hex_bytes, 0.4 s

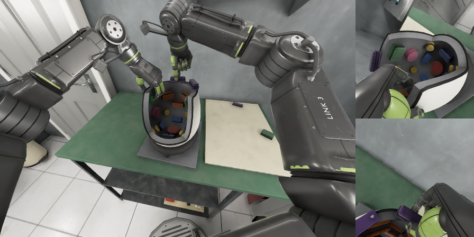R -1 221 506, -2 100 -10, 24 10 97, 8, tips 15 31 124, 16 62 125, 7 45 63, -10 43 56, -22 42 51. L -106 255 418, -10 94 32, -95 -19 24, 26, tips 11 -21 124, 20 -62 124, 5 -63 124, -10 -43 56, -22 -42 51. Base. Camera 499, 0 68 73, 100 0 0

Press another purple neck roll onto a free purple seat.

8057987A67327FF801FFF8068287EC8077D27E680080080080080080080080080083B8057F07F67887DBE118167FE7FE800800800800800800800800800800800800800800800
